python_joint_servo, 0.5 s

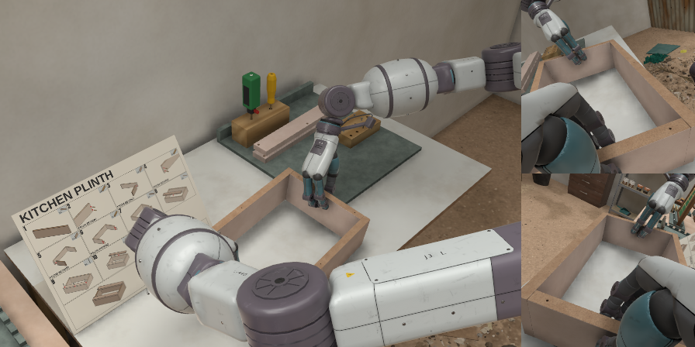R joints 66 44 -71 91 99 -62 -44, 618 -116 98, -20 3 -98, 15 99 0, 12, tips 21 42 153, 34 74 154, 9 74 155. L joints 89 44 -104 70 131 -69 -84, 675 260 98, -19 2 -98, 15 99 -1, 12, tips 22 -40 153, 31 -71 155, 5 -72 154. Torso joints 548. Base. Camera 189 902 1078, 40 -66 -63, -85 -52 0
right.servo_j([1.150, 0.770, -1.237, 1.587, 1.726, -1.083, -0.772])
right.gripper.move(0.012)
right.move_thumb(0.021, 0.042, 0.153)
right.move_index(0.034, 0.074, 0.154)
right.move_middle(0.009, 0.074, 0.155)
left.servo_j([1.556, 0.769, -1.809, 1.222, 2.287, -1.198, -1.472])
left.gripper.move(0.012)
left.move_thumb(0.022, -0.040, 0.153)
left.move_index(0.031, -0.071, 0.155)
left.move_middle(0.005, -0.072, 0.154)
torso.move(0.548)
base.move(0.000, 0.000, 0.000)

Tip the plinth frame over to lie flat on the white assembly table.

right.servo_j([1.145, 0.752, -1.240, 1.544, 1.724, -1.079, -0.804])
right.gripper.move(0.000)
right.move_thumb(0.023, 0.069, 0.143)
right.move_index(0.032, 0.061, 0.150)
right.move_middle(0.008, 0.060, 0.148)
left.servo_j([1.539, 0.737, -1.809, 1.166, 2.291, -1.198, -1.504])
left.gripper.move(0.000)
left.move_thumb(0.023, -0.069, 0.142)
left.move_index(0.029, -0.051, 0.146)
left.move_middle(0.006, -0.064, 0.150)
